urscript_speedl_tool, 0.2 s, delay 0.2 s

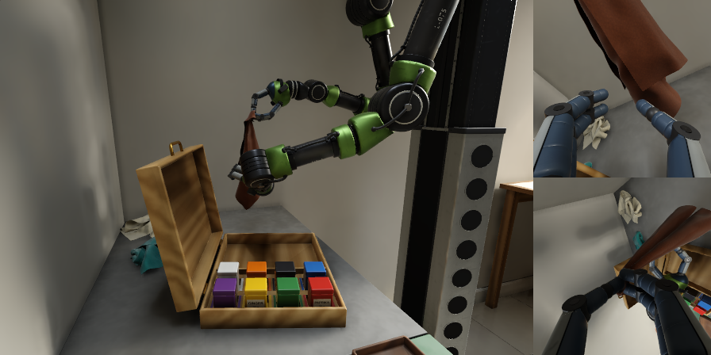R -40 -2 947, -72 59 -37, 65 76 -6, 0, tips 0 -5 142, 12 5 145, -12 6 145. L -80 202 873, -47 14 87, 71 64 29, 38, tips 0 28 146, 12 -27 147, -12 -27 147. Base. Camera 399, 0 22 98, 100 0 0

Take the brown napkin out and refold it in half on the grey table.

speedl(in_tool([0.000, 0.000, 0.000, 0.00, 0.00, 0.00]), a=5) # right
rq_move(255) # right
set_thumb([0.000, 0.000, 0.000]) # right
set_index([0.000, 0.000, 0.000]) # right
set_middle([0.000, 0.000, 0.000]) # right
speedl(in_tool([-0.002, 0.007, 0.029, 0.03, -0.03, -0.01]), a=5) # left
rq_move(178) # left
set_thumb([0.000, 0.000, 0.000]) # left
set_index([0.000, 0.000, 0.000]) # left
set_middle([0.000, 0.000, 0.000]) # left
set_base([0.000, 0.000, 0.00])
